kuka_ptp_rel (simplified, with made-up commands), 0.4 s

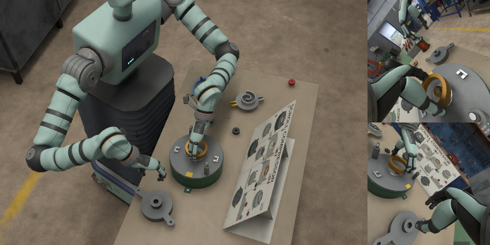R joints 14 65 15 126 102 -98 38, 436 -342 172, 0 0 -100, 90 43 0, 40, tips 13 13 104, 18 66 105, 3 65 105. L joints 73 13 -51 88 81 -85 29, 470 -145 118, 0 0 -100, -31 95 0, 71, tips 12 2 105, 18 -81 106, 3 -81 106. Torso joints 191. Base. Camera 973 -830 1367, -38 47 -79, 81 59 -4

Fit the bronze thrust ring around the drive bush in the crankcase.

R: GRIP(40.2)
L: PTP_REL {A1 -0.55, A2 -0.11, A3 -0.29, A4 -0.05, A5 -0.64, A6 0.50, A7 -0.31}
L: GRIP(55.8)
